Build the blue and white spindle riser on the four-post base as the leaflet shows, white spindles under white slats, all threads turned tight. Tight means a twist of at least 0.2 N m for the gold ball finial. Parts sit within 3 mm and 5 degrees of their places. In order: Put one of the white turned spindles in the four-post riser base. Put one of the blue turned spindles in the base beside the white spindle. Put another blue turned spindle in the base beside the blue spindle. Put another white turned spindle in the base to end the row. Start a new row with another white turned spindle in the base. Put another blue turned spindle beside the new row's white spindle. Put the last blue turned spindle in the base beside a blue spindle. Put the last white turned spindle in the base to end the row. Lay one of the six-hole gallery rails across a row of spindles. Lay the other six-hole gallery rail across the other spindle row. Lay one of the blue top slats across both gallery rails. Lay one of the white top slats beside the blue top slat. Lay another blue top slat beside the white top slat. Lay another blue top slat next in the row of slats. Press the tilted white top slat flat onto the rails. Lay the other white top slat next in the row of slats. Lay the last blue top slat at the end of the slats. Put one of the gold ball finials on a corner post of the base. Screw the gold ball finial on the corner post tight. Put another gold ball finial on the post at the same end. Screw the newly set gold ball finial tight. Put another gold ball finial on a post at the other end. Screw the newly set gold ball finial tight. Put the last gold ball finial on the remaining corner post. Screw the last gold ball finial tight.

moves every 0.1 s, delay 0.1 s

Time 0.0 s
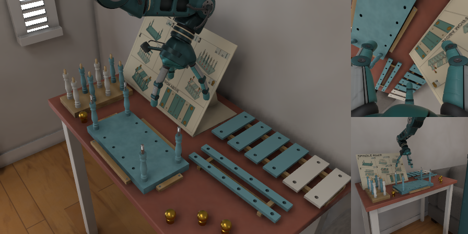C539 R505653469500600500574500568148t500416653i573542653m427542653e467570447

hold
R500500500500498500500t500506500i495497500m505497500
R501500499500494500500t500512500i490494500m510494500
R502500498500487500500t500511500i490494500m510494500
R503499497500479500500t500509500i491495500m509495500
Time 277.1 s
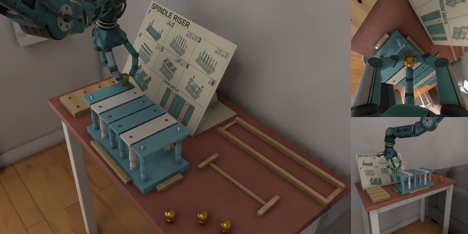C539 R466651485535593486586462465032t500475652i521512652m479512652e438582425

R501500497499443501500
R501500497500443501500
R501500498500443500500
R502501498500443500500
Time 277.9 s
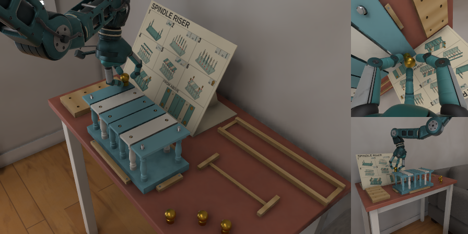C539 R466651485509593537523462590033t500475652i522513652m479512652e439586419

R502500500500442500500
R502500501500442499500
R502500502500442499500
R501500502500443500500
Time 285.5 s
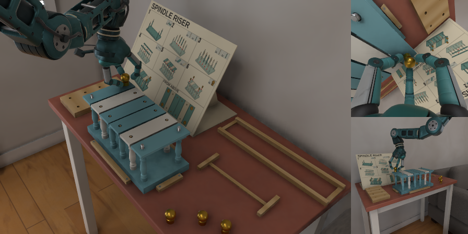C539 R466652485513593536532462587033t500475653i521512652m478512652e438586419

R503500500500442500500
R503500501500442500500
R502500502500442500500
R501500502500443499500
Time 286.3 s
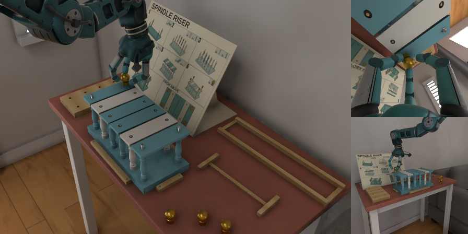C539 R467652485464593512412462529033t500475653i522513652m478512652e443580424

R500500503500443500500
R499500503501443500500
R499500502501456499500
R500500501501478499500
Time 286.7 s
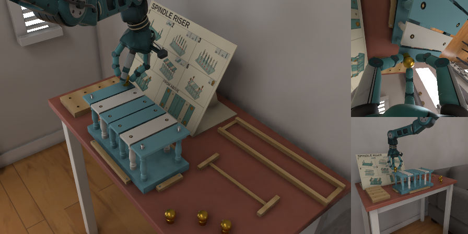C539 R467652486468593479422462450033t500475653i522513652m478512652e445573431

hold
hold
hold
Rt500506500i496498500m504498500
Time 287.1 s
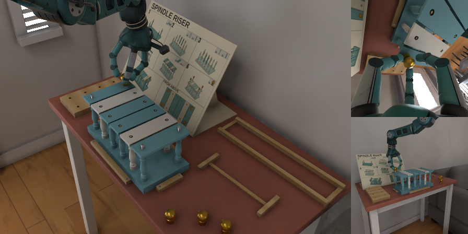C539 R467652486469593478425463446033t500475653i522513652m478512652e445573431

R500499500
R500499500t500506500i496498500m504498500
Rt500500499i496497500m504498500
Rt500500499i496497500m504498500
R500500499500504500500t500506498i497498498m503498498
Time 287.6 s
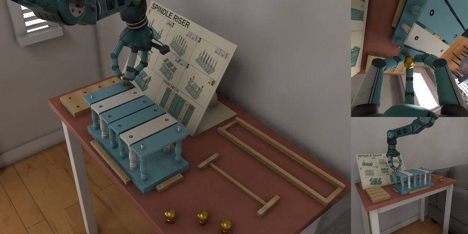C539 R467652486469593478425462446025t500478653i518510653m482510653e445573431

R500500498500524500500t500511497i492496496m508496496
R501500497500545500500t500514495i488493493m512493493
R500500497499555500500t500514494i487492493m513492493
R500500496499557500500m513492493
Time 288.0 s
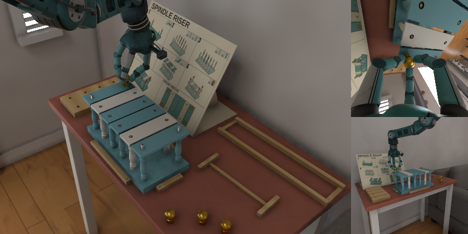C539 R467652485463593494409462484023t500480653i517510652m483510652e444577427

R499499497500557500500
R498499497500557500500m513492493
R498499498500557500500
R498499498500558501500
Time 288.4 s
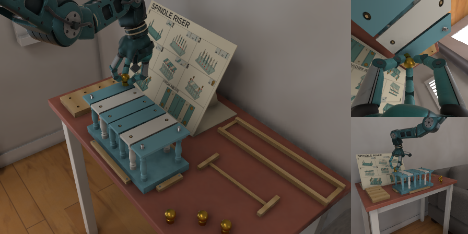C539 R467652485471593524428462558022t500481653i517510652m483510652e442583422

R497499499500558501500
R497500499499557501500
R497499500499557500500
R497499500500557500500
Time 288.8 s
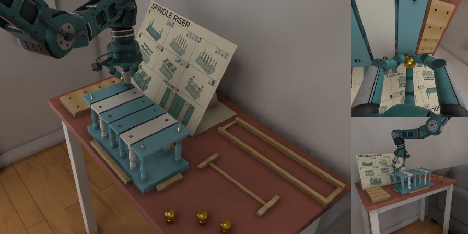C539 R467652485499593538497462593022t500481653i517510652m483510652e439586420

R498500501501557500500
R498500501500558501500
R499499502500558501500
R499499502500557500500
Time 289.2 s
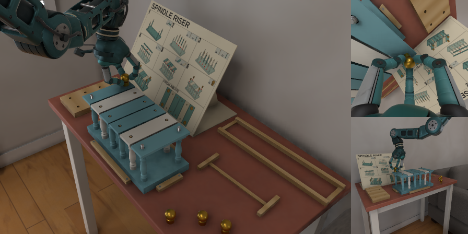C539 R466652485528593525568462563022t500481653i517510652m483510652e437585421

R500499502500557500500
R500499502501558500500
R501499502501558500500
R501499502501557500500
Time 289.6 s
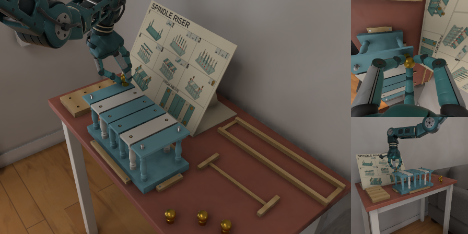C539 R466652486538593495592462490022t500481653i517510652m483510652e438581426

R502500502500557500500
R502499502500558499500
R503499501500558499500
R503499500501557499500
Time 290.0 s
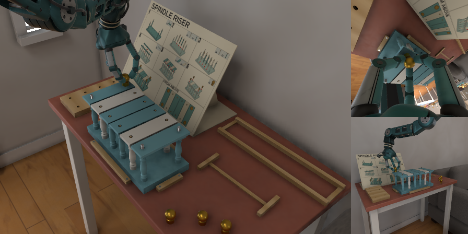C539 R466652486521592468553462424022t500481653i517510652m483510652e441574432

R504499500501557499500
R504500499500554499500
R503499500500534499500
R501499500500512499500
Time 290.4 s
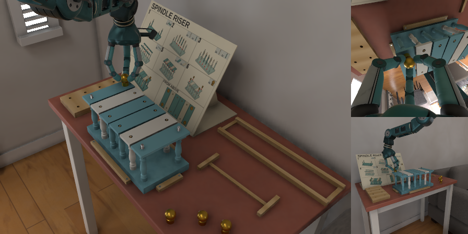C539 R467652486492593463483462409022t500481653i517510652m483510652e444571433

hold
hold
hold
hold
hold
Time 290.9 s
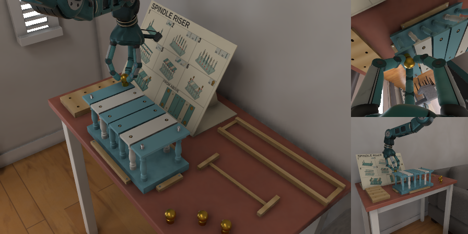C539 R467652486491593463479462410022t500481653i517510652m483510652e444571433

R501498500t500512495m513491493
Rm513491493
Rm513491493
Rm513491493
Rm513491493
Rt500506498i494496497m507495497
Rt500501500i499500500m501500500
R499499500500487500500t500499500i501500500m499500500
R498499499500465500500t500499500i501501500m499501500
R497500499500449500500t500498499i502501499m499501499
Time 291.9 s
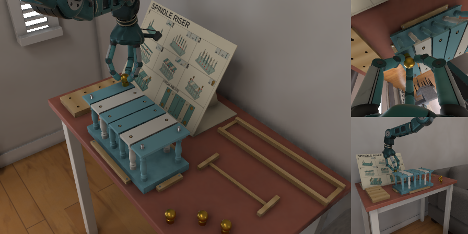C539 R467652486497593463492463408026t500479654i518510653m481511653e443572433

R496500499500443500500t500498499i503501499m498501499
R497500498499443500500t500496499i503502500m497502499
R498500497499443500500t500497500m498501500
R499500497500442501500
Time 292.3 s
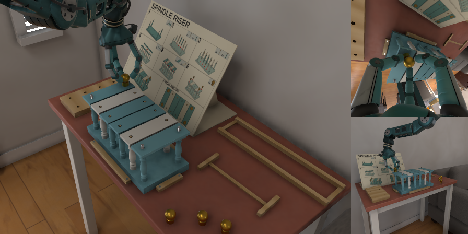C539 R466651486526592472563462432032t500475653i520512652m479512652e439578429

R499501497500442501500
R500500497500443500500
R500500497499443500500
R501500498499443500500
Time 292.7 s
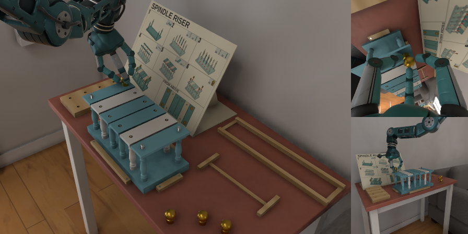C539 R466651485538592502592462504033t500474653i521512652m478513652e437584423

R502500498500443500500
R502501498500443500500
R502500499499443500500
R502500499499443500500
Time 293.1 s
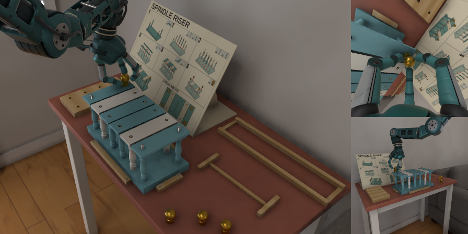C539 R467652485524592530558462572033t500474653i521512652m478513652e438586420

R502500500500443500500
R502500500500442500500
R502500501500442500500
R502500501500443500500
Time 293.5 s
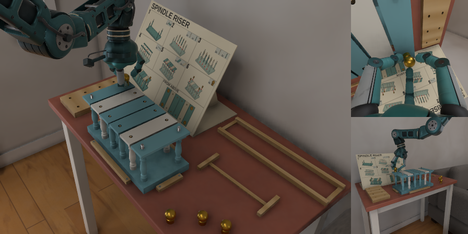C539 R467652485493592538483462591033t500474653i521512652m478513652e441585420

R502500502500443499500
R502500502500443499500
R501499502500442499500
R501499502500443500500
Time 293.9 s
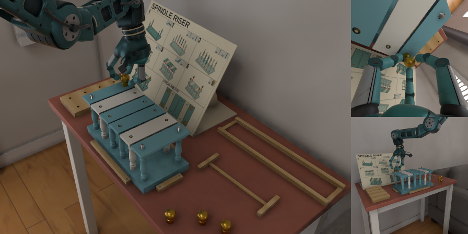C539 R467652485467592519420462547033t500474653i521512652m478513652e444580424

R500500503500443500500
R499500503500443500500
R499500503501442499500
R500500502501456499500
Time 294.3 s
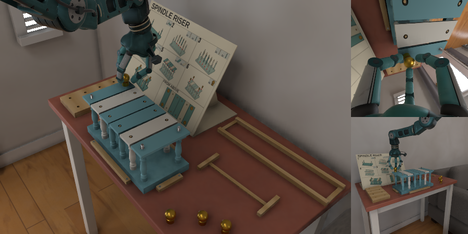C539 R467652486464592488412462471033t500474653i521512652m478513652e445574430

R500500501501479500500
R500500500500494500500
R500500499
hold
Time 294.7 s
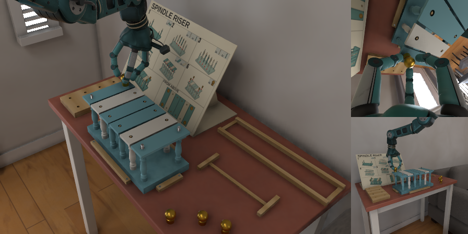C539 R467652486470593478425462445033t500474653i521512652m478513652e445572431

Rt500506499i496498500m504498500
hold
R499501499500501500500t500506500
Rt500502500i496498500m504498500
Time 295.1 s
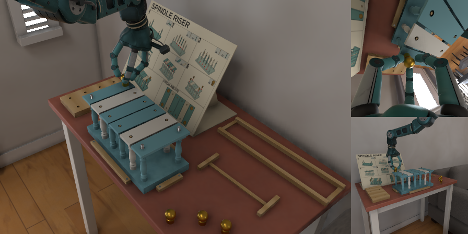C539 R467652486470593478425462446026t500479652i518511652m481511652e445573431

Rt500501500i499499500m501500500
Rt500505497i494497497m506497497
R500500499500512500500t500509496i489494494m511494494
R500500498500533500500t500511495i487492493m513492493
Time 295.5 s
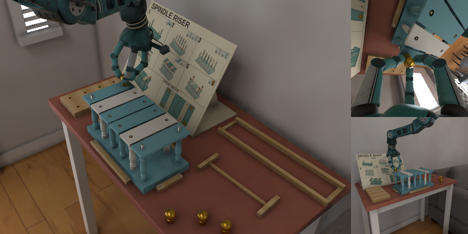C539 R467652486468593480421462451023t500480652i517510652m482510652e445573431

R500500497500549500500i488493494
R500500497500554500500m512493494
R499500497500555500500
R499500497500555500500
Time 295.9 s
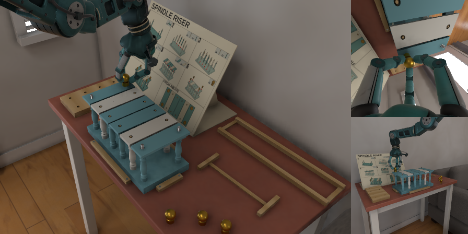C539 R467652485463593509409462519023t500480652i517510652m483510652e444579425

R498500497500555500500
R498500498499554501500
R498500498499554501500
R497500499500555501500
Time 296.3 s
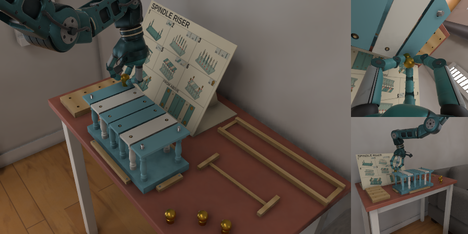C539 R467652485478593530444462574023t500480652i517510652m483510652e442583422

R497500499500555500500
R497500500500554500500
R497500500500554501500
R497500501500555501500
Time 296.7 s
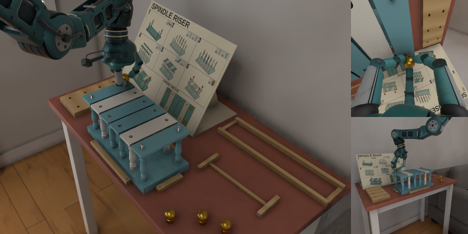C539 R466652485511592536525462589023t500480652i517510652m483510652e438586419

R498500501500555500500
R498500502500555500500
R499500502500555500500
R499500502501554500500
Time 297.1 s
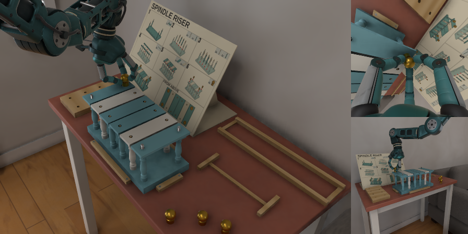C539 R466652485534593517582462543023t500480652i517510652m483510652e437584422

R500500502501554500500
R501500502501555500500
R500500502500543501500
R500500500500521500500
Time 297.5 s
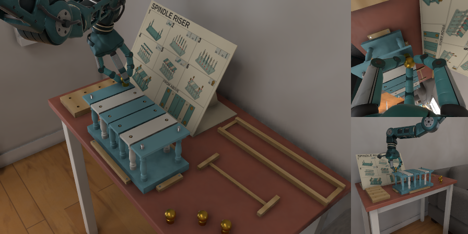C539 R466652486536593490590462476022t500481652i517510652m482510652e438580427

R500500499501506500500
hold
hold
R501500499500510499500t500515493i481488489m520488488
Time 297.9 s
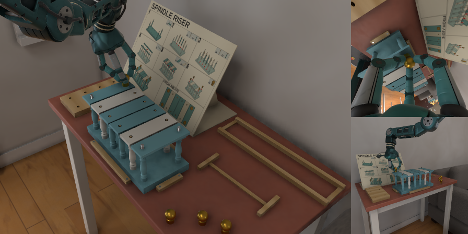C539 R466652486535593488588463471022t500481651i517510652m482510652e438580426

R501500500500521499500t500521488i473484481m527483481
R501499500500525500500i473484481m528483480
R501499500500525500500t500521488i473484481m528483480
R502499500500526499500m528483480
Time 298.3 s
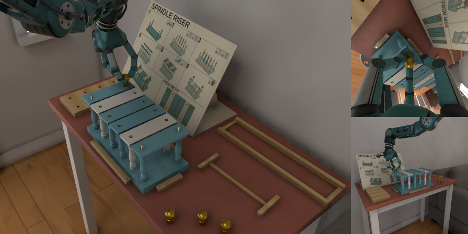C539 R466652486529593477575463445021t500482651i516509651m483510652e439578429

R502499500500526499500m528483480
R502499500500526499500
R502499499500526499500
R502499499500526499500
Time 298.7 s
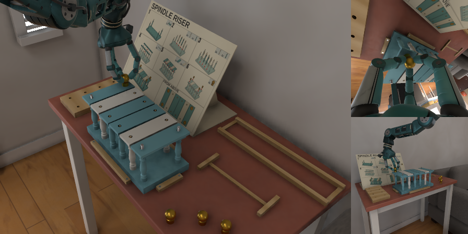C539 R466652486519593468550463422021t500483650i516509651m483510652e441575431

R502499499500526499500
R502499499500526499500t500519490m530482479
R502499499500526499500
R502499499500527499500
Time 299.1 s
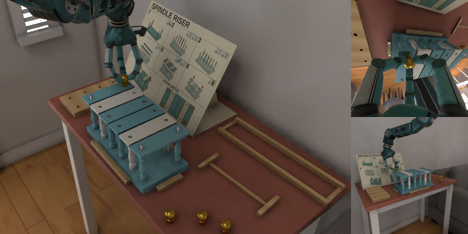C539 R466652486506593463519463409021t500484650i516509651m481511652e442572433

R502499499500527499500i473486483m531482478
R502500499500527499500t500517491i475487484m531482478
R501499499500525499500i477488485m533481477
R499499499500516499500i480491488
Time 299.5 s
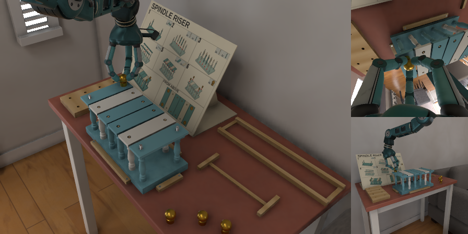C539 R467652486493593463485463408018t500486649i509505648m476514654e444571433

R498500500500507499500t499514492i484493490m536479475
R497500501t499514492i484495491
R497500501499502499500t499514492i484495491m536478475
Rt499514493i483496491m536478475
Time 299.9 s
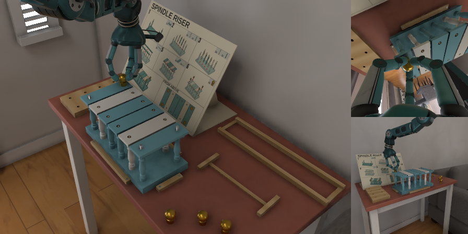C539 R467652485491593463481462409018t500486649i509505648m476514654e444571433

Rt499514492i483496490m536478474
Rt499511495i488496494m529482483
Rt500504498i495499498m510494496
Rt500499500i501500500m499500500
Rm499501500
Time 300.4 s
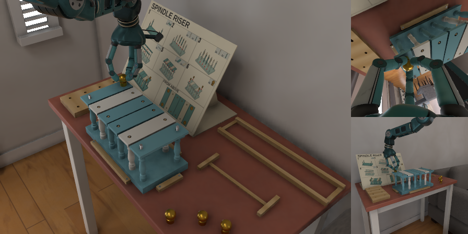C539 R468652486491593463480462409020t500485650i510506649m476514654e444571433

Rt500499500i501500500m499501500
Rt500498499i500500499m498501499
R498500499500499500500t500497500i500500499
Rm499500500
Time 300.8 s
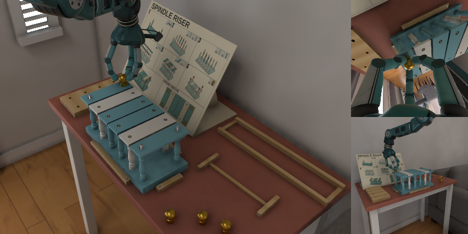C539 R467652486491593464479463410025t500483650i514508650m475515654e444571433

R499500498500496499500t500499500i498499498
R498500498499478499500
R497500499499459500500i497498498
R497500500500450500500
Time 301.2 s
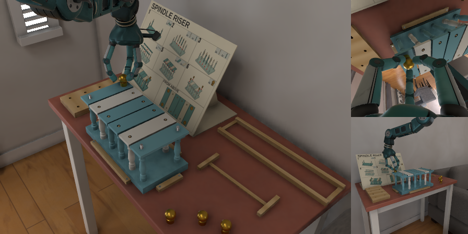C539 R466652486500593462500462407028t500480650i514508649m474515654e442572433

R498500499500451500500
R498500498500469500500t500502500i497498499
Rt500503499m501500500
hold
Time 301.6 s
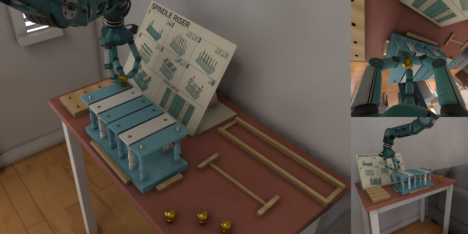C539 R466652486520593469549463421028t500479650i513508649m474515654e440576430

hold
R498501497t500496502i506504503m508495498
R496501496i507504504
R496501496t500496502m507496499
